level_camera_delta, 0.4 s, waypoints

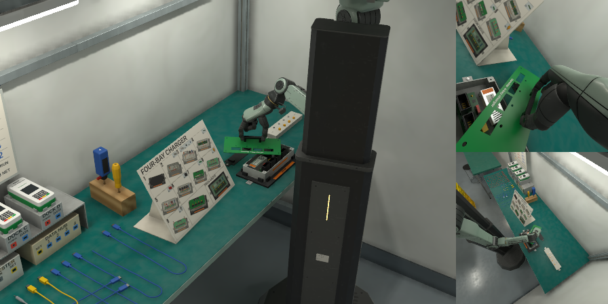R 110 1318 2225, -1 100 0, -100 -1 4, 44, tips 19 14 149, 19 100 150, 8 54 76, -13 51 67. Base. Camera 1428, 0 53 85, 100 0 0

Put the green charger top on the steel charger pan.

R518500482499451500485t503540491i505460492m500500500r500499501 B500500500
